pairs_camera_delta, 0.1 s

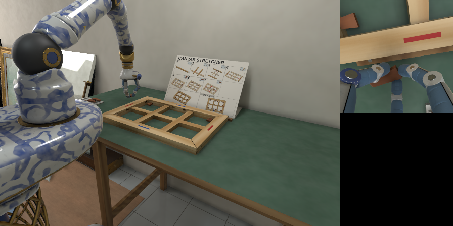R -223 -101 1116, -2 92 38, -95 10 -28, 18, tips 0 -19 147, 10 6 148, -16 10 148. Base. Camera 404, 3 -92 -38

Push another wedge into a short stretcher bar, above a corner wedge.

position x=+59 y=+8 z=-13 rotation rx=+0.2 ry=-21.3 rz=-8.6 grip=-3 thumb thumb_x=+0 thumb_y=+2 thumb_z=-1 index index_x=+0 index_y=-1 index_z=+0 middle middle_x=+0 middle_y=-2 middle_z=+0 | base forward=+0 left=+0 turn_left=+0.0
